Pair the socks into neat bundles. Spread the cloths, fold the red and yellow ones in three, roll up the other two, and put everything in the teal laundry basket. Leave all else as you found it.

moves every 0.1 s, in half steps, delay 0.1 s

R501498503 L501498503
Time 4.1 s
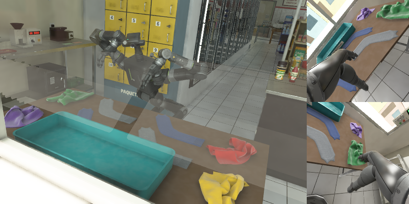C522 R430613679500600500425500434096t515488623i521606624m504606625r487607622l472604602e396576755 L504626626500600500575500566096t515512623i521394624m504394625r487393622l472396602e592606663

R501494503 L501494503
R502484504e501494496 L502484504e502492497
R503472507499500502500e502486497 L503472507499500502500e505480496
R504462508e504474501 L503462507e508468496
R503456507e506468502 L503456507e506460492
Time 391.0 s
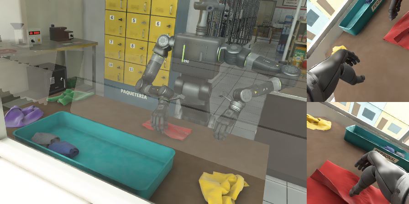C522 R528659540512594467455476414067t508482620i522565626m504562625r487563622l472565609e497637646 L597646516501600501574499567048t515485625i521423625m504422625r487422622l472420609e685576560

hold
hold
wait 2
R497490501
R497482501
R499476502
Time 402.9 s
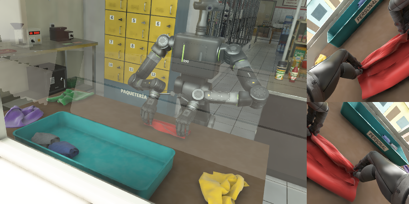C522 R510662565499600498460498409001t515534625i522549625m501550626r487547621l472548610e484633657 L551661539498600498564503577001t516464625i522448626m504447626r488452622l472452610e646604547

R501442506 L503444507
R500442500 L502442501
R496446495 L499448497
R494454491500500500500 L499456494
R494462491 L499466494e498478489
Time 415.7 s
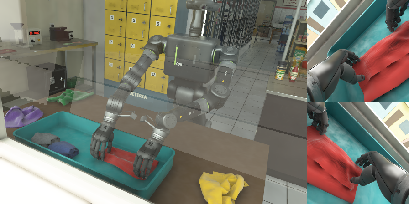C522 R462661480499600497464497407063t515508626i523585627m503587627r486587623l471588610e479608582 L504661458498600498560503580063t515491626i522414627m504412626r486415623l471412610e585597520

Rt500496499r501504499 Lt500508498i499493498m500497499r501494499l501496498
Rm500501500 Li501501501m500502500r500496499l501497499
R501498503t500501500l499503499 Lt500502499i501506502
Lt500499501
Lt500497501l500501501
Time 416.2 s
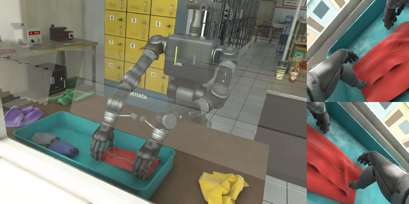C522 R462661480499600497464497407078t515500624i521594625m504593626r487594621l473593608e479608583 L504661458499600498560503580082t515503623i521406625m504406625r488406622l472405607e585597520

Ll500501500
Ll499500500
Ll500499500
hold
hold
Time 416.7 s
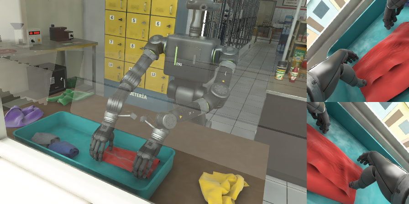C522 R462661480499600497464497407078t515501624i521594625m504593626r487594621l472595607e479608583 L504661458498600498560503580079t515500624i521407625m504406625r488406622l472406608e585597520

hold
R501492503 L501494503
R501486503 L501488503
R501478503 L501478503
R502470501 L502470501
R501460503 L502460501
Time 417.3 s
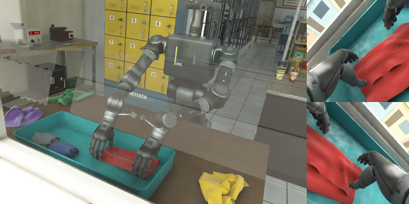C522 R462659480499600497464497407078t515501624i521594625m504593626r487594621l472595607e478607583 L504659458498600498560503580079t515500624i521407625m504406625r488406622l472405607e586596520

R502452504 L502452504
R503446507 L503444507
R506440509 L504440508
R507436514 L507436512
R508438517 L509440518
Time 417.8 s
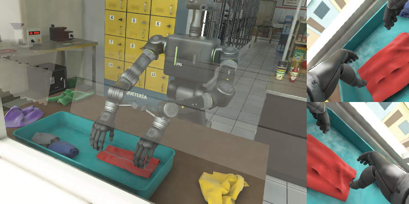C522 R462647481499600497464497407078t515501624i521594625m504593626r487594621l472595607e475606584 L505647458498600497560503580079t515500624i521407625m504406625r488406622l472405607e590592517

R510444521 L511442522
R510450521 L511450522e525478488
R509466518 L509464518
R507478512 L507478512
hold
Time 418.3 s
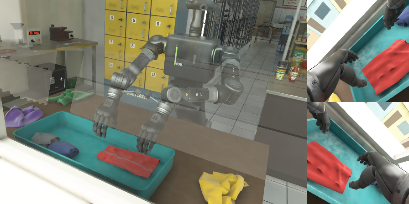C522 R464634485499600497464497407078t515501624i521594625m504593626r487594621l472595607e472606586 L507634463498600497560503580079t515500624i521407625m504406625r488406622l472405607e597587513

R501496503 L501496503
hold
hold
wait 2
R502496504
hold
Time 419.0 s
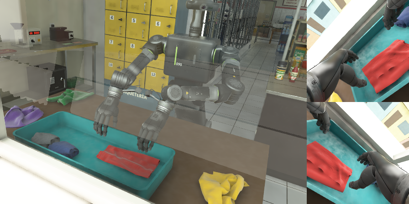C522 R465633486499600497464497407078t515501624i521594625m504593626r487594621l472595607e471606586 L507633463498600498560503580079t515500624i521407625m504406625r488406622l472405607e597587513

hold
hold
R501498503 B499503500
B495513500
B490527500
B485540500
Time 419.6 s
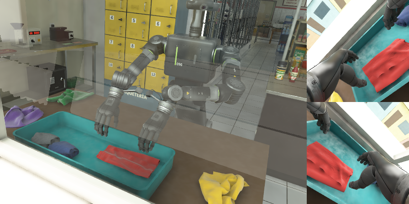C522 R467634486500600497464497407078t515501624i521594625m504593626r487594621l472595607e473606586 L509633463499600497560503580079t515500624i521407625m504406625r488406622l472405607e599587513

B481549500
B479555500
B478557500
B480555499
B482549499
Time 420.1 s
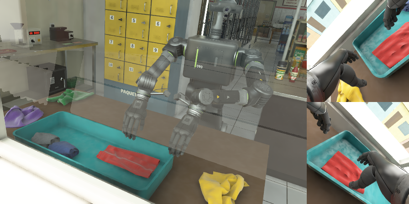C522 R498633482499600497465497407078t515501624i521594625m504593626r487594621l472595607e501606583 L541633459498600498560503580079t515500624i521407625m504406625r488406622l472405607e627587509

B485539500
B490526501
B496512500
hold
hold
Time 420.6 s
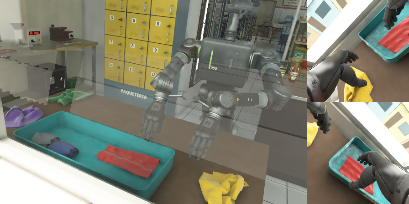C522 R514633480499600497464497407078t515501624i521594625m504593626r487594621l472595607e520606580 L556633457498600498560503580079t515500624i521407625m504406625r488406622l472405607e645587507

hold
hold
hold
hold
hold
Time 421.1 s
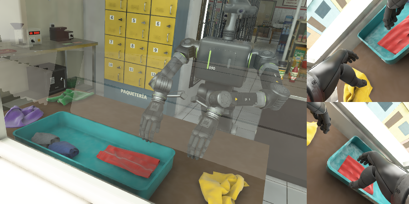C522 R513633480499600497464497407078t515501624i521594625m504593626r487594621l472595607e519606580 L555633457498600497560503580079t515500624i521407625m504406625r488406622l472405607e645587507

hold
hold
hold
R519496501t500504500i500495500m500496500r500495500l500496501 L520496499t500495500i500505500m500505500r500504500l500502501
R537496499t500510500i500489500m500490500r500490500l500491502 L541494496t500490500i500511500m500511500r500510500l500507502
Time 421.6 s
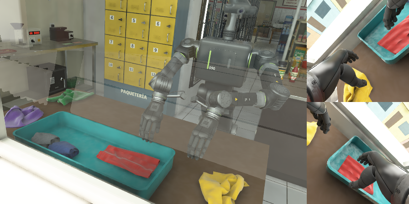C522 R513633480499600497464497407078t515501624i521594625m504593626r487593621l472594607e520606580 L555633457498600498560503580078t515500624i521407625m504406625r488406622l472405607e645587507

R560496497t500512500i500487500m500488500r500488500l500491501 L567496494t500488500i500512500m500512500r500512500l500510502
R575496496t500511500i500489500m500489500r500490500l500493501 L582496493t500489500i500510500m500511500r500511500
R582496493t500508500i500495500m500498499l500495500 L589494490t500492500i500504500m500502500r500506500l500507500
R583496491t500499500m500498500r500499500 L589494490t500501500m500501500r500501500l500501500
R582496493t500499500m500499500r500499500l500498500 L585498492t500501500i500501500r500501500l500503500e574494504
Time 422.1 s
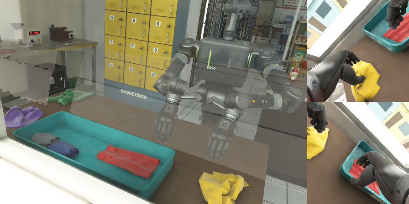C522 R530633478499600497464497407049t515515624i521579625m504581625r487579621l472582609e526608578 L574632455498600497560503580050t515485624i521421625m504420625r488421622l473418609e661588506

R582498493t501512498i500493499m500495499 L582498493t501488498i500508499m500505499e569492505
R580500492500494500500t500502500i500499500m500498500e533494479 L579498493501508498500t500498500i500501500m500502500l500501500e568492510
R583502491501490498500t500506500i500497500m500497500e519482479 L579502493501516498500t500494499i500503500m500502500l500501500e569492513
R580504492501486498500t499495501i500503501m500501501e508472477 L577504494501522498500t499505501i500497501m499500501
R580510492503484499500e508470477 L577510494501526498500
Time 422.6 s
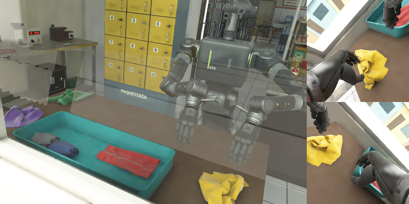C522 R552633475499600498469497405041t515520624i521575625m504577625r487579622l472581609e534607572 L596633452499600498566502575042t515480624i521425625m504422625r488421622l472419609e681586508

R582516490503484499500m500501500e517470475 L575514493501526498500
R582518490501484498500e520468475 L574518494503524499500
R576518491501484498500e520468477 L567518494503522499500
R565518493501486498500e520468477 L555518496501520498500
R548514496501490498500e518472481 L540514498501516498500
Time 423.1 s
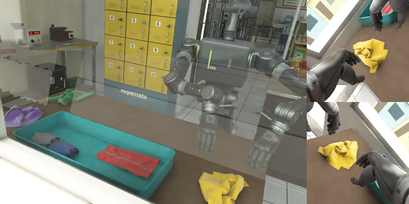C522 R573638472500600500483500402047t515516625i521577626m504578625r487579622l472581609e538599566 L615638450499600500580501559047t515484625i521423626m504422625r488421622l472420609e695585512

R533508498500494500500e513476485 L527508499500512500500
R516502501 L513504502
L505500503
hold
R499498502
hold
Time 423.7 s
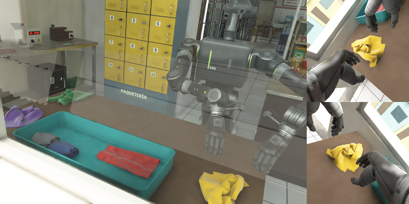C522 R579640471500600500486500401047t515516625i521577626m504578625r487579622l472581609e540595563 L620640449499600500584501554047t515484625i521423626m504422625r488421622l472420609e698585514

hold
R507504490498502499500t500504500i500497500m500497500r500497500l500497500e517486490 L505496496498502499500
R516514477498504499500t500505499m500499499r500496500l500496500e535476480 L513496492499506497500
R525526464497508501500t501514498i500493499m500496500e561468474 L520498485501508498500
R529540457497510501500t500503499i500498499m500499500e587470475 L526500484500510500500
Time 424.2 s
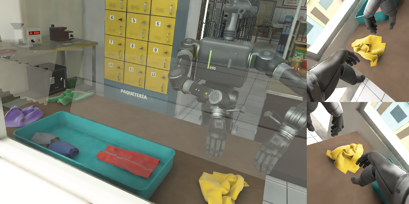C522 R580642468500600500485500401042t515519625i521575626m504576625r487576622l472578609e543592562 L621640448500600500585500552047t515484625i521423626m504422625r488421622l472420609e698585514

R524544461496512499500t500497501m500499501e598476480 L528496483500510500500
R513538477497510501500i500502500e580480492 L526496486500508500500
R503516492e543486498 L513496495
R497502501497502501500t500499500e516494498
Re504500501 L498496503
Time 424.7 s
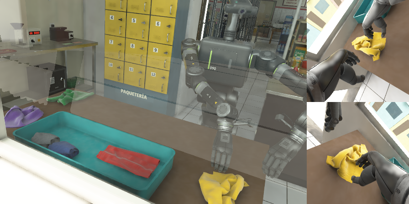C522 R586651460499600498477498403039t515520625i521573625m504575626r487575622l472577609e562586557 L627640444500600500589500546047t515484625i521423626m504422625r488421622l472420609e697585514

hold
hold
hold
hold
R500496507
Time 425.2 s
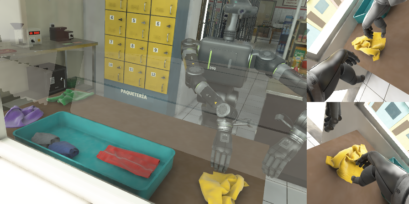C522 R585651460499600497477497403039t515520625i521574625m504575626r487575622l472577609e562586557 L627640444500600500589500546047t515484625i521423626m504422625r488421622l472420609e697585514

hold
R497496505
hold
hold
R497496505 L498498503 B500501500
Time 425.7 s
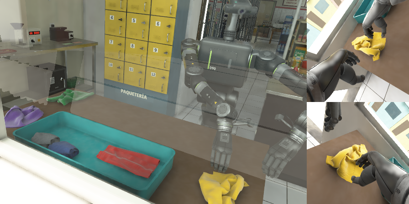C522 R585651460499600497477497403039t515520625i521574625m504575626r487575622l472577609e561587557 L627640444500600500589500546047t515484625i521423626m504422625r488421622l472420609e697585514

R494496508 L494498506 B500503500
R488498511 L489498509 B500506500
R487498513 L485496512 B501508500
R481498514 L481496514 B501511500
R479498517 L477498516 B501513500
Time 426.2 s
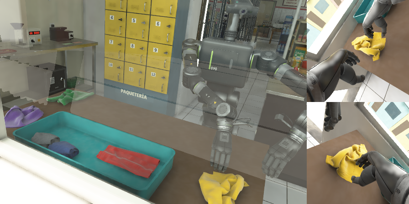C522 R585651460499600497477497403039t515520625i521574625m504575626r487575622l472577609e558587557 L627640444500600500589500546047t515484625i521423626m504422625r488421622l472420609e699585513

R473498518 L475498519 B501514500
R475496519 L475496519 B501514500
R472496520 L475496519 B501515500
R472496520 L473496518 B501514500
R479498517 L479498517 B502513500
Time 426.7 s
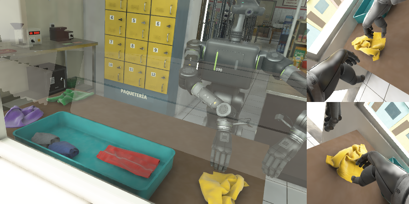C522 R585651460499600497477497403039t515520625i521574625m504575626r487575622l472577609e553588555 L627640444500600500589500546047t515484625i521423626m504422625r488421622l472420609e704586508

R483498515 L480496515 B501511500
R485498512 L482496512 B501509500
R489496509 L489496509 B500505500
R493496507 B500503500
L497498505
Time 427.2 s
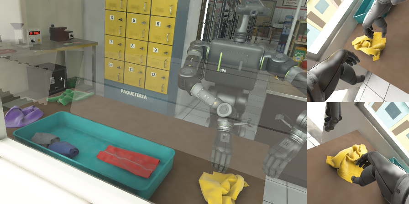C522 R586651460499600497477497403039t515520625i521574625m504575626r487575622l472577609e551589553 L628640444500600500589500546047t515484625i521423626m504422625r488421622l472420609e707586505

hold
hold
hold
R500510500
R502522497500502500500
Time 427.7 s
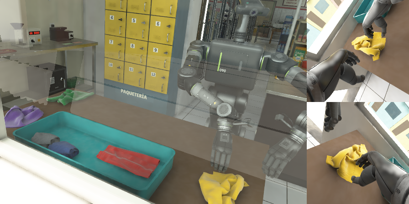C522 R585651460499600497477497403039t515520625i521574625m504575626r487575622l472577609e551589553 L627640444500600500589500546047t515484625i521423626m504422625r488421622l472420609e708586505

R503528495
R503528495500502500500
R501528496
R502526497498502499500
R501516498
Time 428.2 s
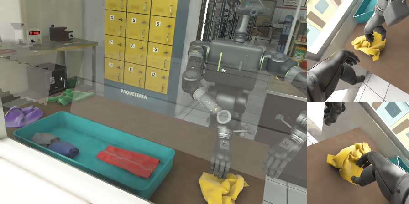C522 R586659458499600498475498403039t515520625i521574625m504575626r487575622l472577609e558592553 L628640444500600500589500546047t515484625i521423626m504422625r488421622l472420609e708586505

hold
hold
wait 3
R497496501
hold
hold
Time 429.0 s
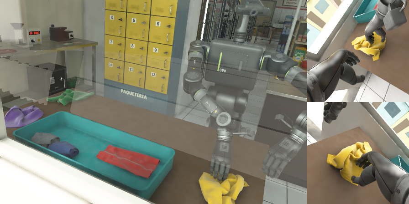C522 R586661458500600497475497403039t515520625i521574625m504575626r487575622l472577609e560593553 L627640444500600500589500546047t515484625i521423626m504422625r488421622l472420609e708586505

hold
R499500504
R499504504
R499508504
R501510503
R501510503
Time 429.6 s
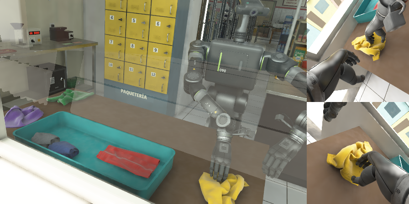C522 R586662458500600497475497403039t515520625i521574625m504575626r487575622l472577609e560594553 L627640444500600500589500546047t515484625i521423626m504422625r488421622l472420609e708586505

R501510503
R499498504
hold
hold
R499498502
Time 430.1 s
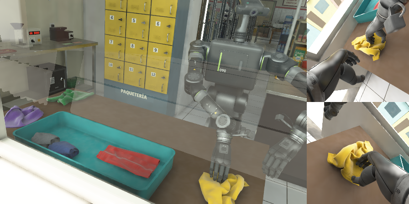C522 R586663458500600497475497403040t515519625i521574625m504575626r487575622l472577609e561594553 L627640444500600500589500546047t515484625i521423626m504422625r488421622l472420609e707587505

hold
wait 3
R499502502
hold
R499502504
R499504504
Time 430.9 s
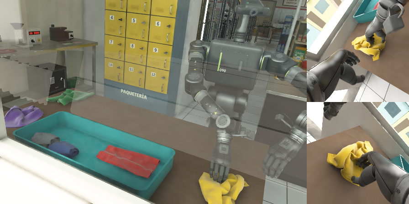C522 R586663457500600497475497403040t515519624i521574625m504575626r487575622l472577609e562594553 L628640444500600500589500546047t515484625i521423626m504422625r488421622l472420609e707586505

Rt501501500
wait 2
Rt501505500i500497501m500495500r500496500l500496500
Rm500494500r500495500l500495500
Ri500496500m500494499r500495500l500495500
Rt500505500i500493500m500494500r500495500l501495500
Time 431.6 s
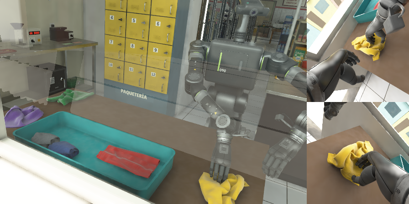C522 R586663458500600498475498403033t515522624i521571626m504570626r487571622l472573609e562594553 L628640444500600500589500546047t515484625i521423626m504422625r488421622l472420609e707587505

Rm500494500r500495500l501495500
R498504503t500505500i500494500m500495500r500495500l500495500
Rt500505500i500493500m500494500r500495500l500495500
Rt500505500i500494500m500494500r500495500l500495500
Rt500505500i500493500m500494500r500495500l500495500
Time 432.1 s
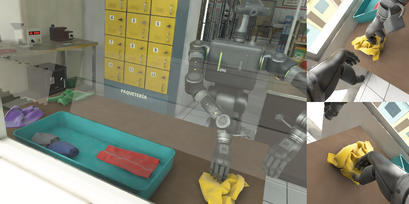C522 R586663458500600498475498403021t515526625i521563626m504562626r487564622l472566609e562594553 L628640444500600500589500546047t515484625i521423626m504422625r488421622l472420609e707587505

Rt500506500i500493500m500494500r500495500l500495500
Rt500506500i500493500m500494500r500495500l500495500
Rt501506500i500492499m500494500r500495500l500495500
Rt501506500i500492498m500494500r500495500l500494500
R498504503t500506500m500494500r500495500l500494500
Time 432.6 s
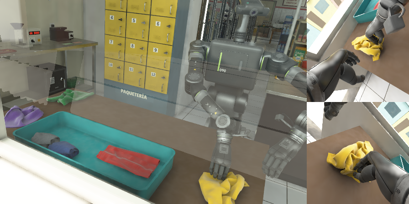C522 R586663458500600497475497403002t515534625i521551626m504552626r487555622l472557609e562594553 L627640444500600500589500546047t515484625i521423626m504422625r488421622l472420609e707587505

Rt500507500r500495500l500494500
Rt501513496i499493498m500496498r500494500l501495500
Rt503528488i498485493m501491495
R498504503t505539480i497478489m502488493
Rt505539480
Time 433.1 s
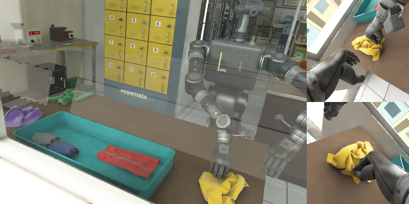C522 R586663457500600497475497403000t515537625i522547624m503548626r487547622l473549610e562594553 L627640444500600500589500546047t515484625i521423626m504422625r488421622l472420609e707587505

hold
R498504506
hold
hold
R498504503
hold
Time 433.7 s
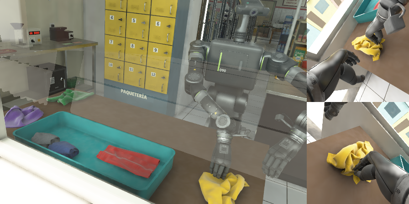C522 R586663457500600497475497403000t513540624i522547625m502547625r487547622l473549609e561594553 L627640444500600500589500546047t515484625i521423626m504422625r488421622l472420609e707586505

hold
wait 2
R497492505
R496480509
R494464513
R492454519
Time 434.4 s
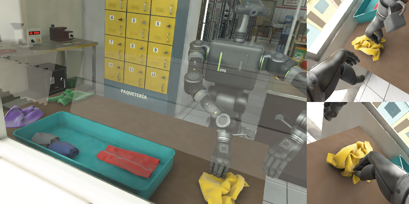C522 R586662458500600497475497403000t513540624i522547625m502547625r487547622l473549609e560594553 L628640444500600500589500546047t515484625i521423626m504422625r488421622l472420609e707587505

R488456525 L500496507
R485462533502500501500 L498498511
R479470541 L497502515
R476474546 L495502518
R471480550500498500500e438490523 L495502521
